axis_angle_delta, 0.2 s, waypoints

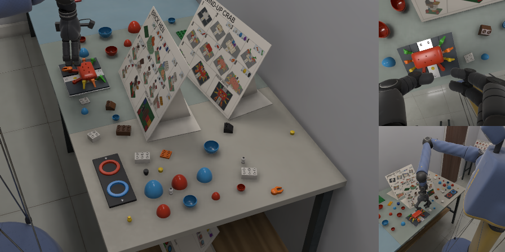R 541 27 918, 1 0 -100, -70 -71 -1, 32, tips 0 -28 159, 15 27 161, -15 26 160. Base. Camera -354 -1361 1999, 55 51 -66, 68 -73 1

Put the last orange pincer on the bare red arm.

position: -0.7 -6.2 1.4; rotation: 0.58 0.51 0.64 0.8; gripper: 3.2; thumb: 0.0 0.0 0.0; index: 0.0 0.0 0.0; middle: 0.0 0.0 0.0
base: 0.0 0.0 0.0
